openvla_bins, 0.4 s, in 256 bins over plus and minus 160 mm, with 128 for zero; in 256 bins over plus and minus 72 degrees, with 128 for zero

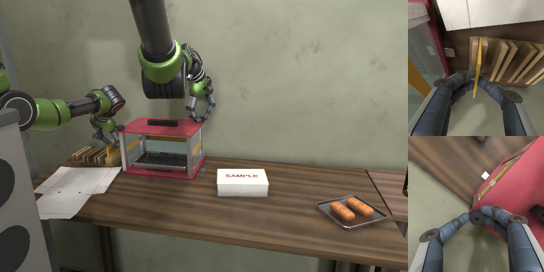R -10 -72 1141, 2 95 33, -85 19 -50, 20, tips 0 -19 143, 12 16 146, -12 19 146. L -357 33 1186, 12 72 68, -97 -6 23, 0, tips 0 8 144, 12 -6 146, -12 -7 146. Base. Camera 488, -2 -94 -33

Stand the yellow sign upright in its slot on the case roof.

127 113 119 128 128 128 28 128 129 128 128 127 128 128 127 128 128 111 122 128 128 128 0 128 127 127 128 129 127 128 129 127 128 128 128
